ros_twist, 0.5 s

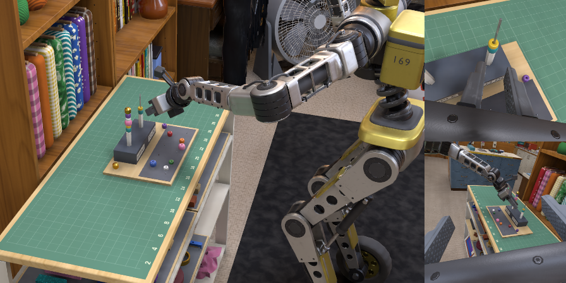R 325 -109 1120, 13 99 -9, 91 -8 41, 110. L 547 365 868, 73 -23 -65, -31 -95 -1, 24. Camera -361 1791 1864, 38 -75 -55, -88 -47 4

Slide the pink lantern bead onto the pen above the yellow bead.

right_twist: {linear: {x: 0.000, y: 0.000, z: 0.000}, angular: {x: 0.00, y: 0.00, z: 0.00}}
right_gripper: {position: 0.110}
left_twist: {linear: {x: -0.156, y: -0.001, z: -0.107}, angular: {x: 0.02, y: 0.03, z: -0.16}}
left_gripper: {position: 0.027}
